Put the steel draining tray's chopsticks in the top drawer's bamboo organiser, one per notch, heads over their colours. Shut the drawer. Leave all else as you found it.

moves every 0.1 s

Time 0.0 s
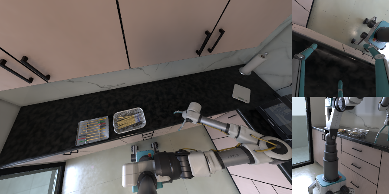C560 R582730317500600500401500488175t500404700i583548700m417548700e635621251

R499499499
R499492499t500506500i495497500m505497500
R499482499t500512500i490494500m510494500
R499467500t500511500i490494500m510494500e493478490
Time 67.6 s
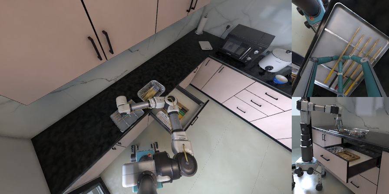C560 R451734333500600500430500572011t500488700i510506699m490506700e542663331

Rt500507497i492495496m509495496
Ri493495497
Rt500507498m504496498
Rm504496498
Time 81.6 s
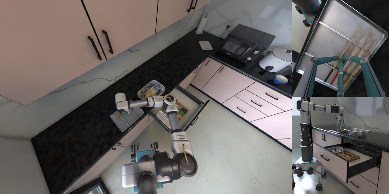C560 R448732339500600500431500572004t500489699i505505698m495505698e540661331

R507459501501501500500
R516451503500503500500
R530451507500508499500
R543461511500513499500
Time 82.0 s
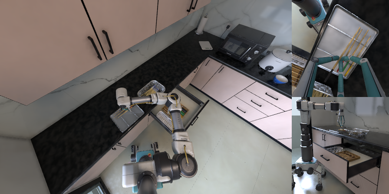C560 R455716341500600500435500576004t500489699i505505698m495505698e545654332

R555475514500516499500e552487497
R561487516500518500500e558493494
R563494516500518500500
R563498516500518500500
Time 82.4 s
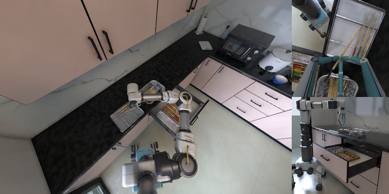C560 R476712348500600501452499588004t500489699i505505698m495505698e563651331

R563499517499518499500
R563499517500518499500i496495499
R563499516500518499500
R564500516500518499500e552500478
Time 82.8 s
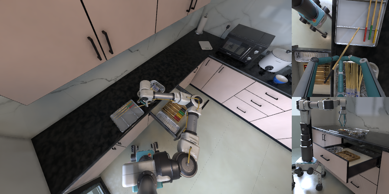C560 R495712353500600500470500595004t500489699i505505698m495505698e582652325

R564499516500518499500
R564499517500518499500
R563498517500518499500
R563499516500519499500
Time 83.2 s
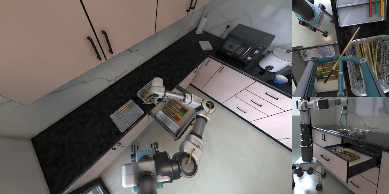C560 R521712359500600500494500600004t500489699i505505698m495505698e598652316

R563499516500519499500
R564499516500518499500e535499472
R564499517500518499500e531498473
R563498517501518499500
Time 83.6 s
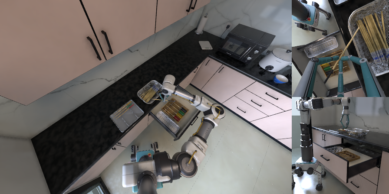C560 R543712366501600500516500599004t500489699i505505698m495505698e610652307

R563498517501518499500
R563499516500518500500
R563502516500518500500
R563505516500518500500
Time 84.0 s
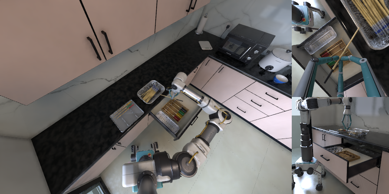C560 R565713372500600499538500593004t500489699i505505698m495505698e618652299

R562510516501518499500e515502482
R561515516501518499500
R558524515500518499500
R553531514500518499500
